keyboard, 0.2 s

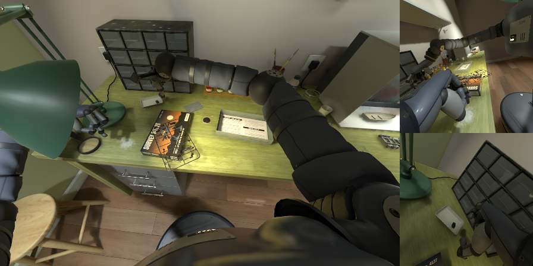R -198 367 539, -11 98 17, -56 -20 80, 32, tips 16 15 108, 16 79 109, 6 43 74, -10 40 66, -21 39 59. L -326 355 279, 51 81 -28, -85 43 -30, 0, tips 21 -44 80, 17 -47 124, 6 -43 74, -10 -40 66, -22 -39 60. Camera 466, 0 78 62, 100 0 0

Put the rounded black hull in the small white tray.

esc
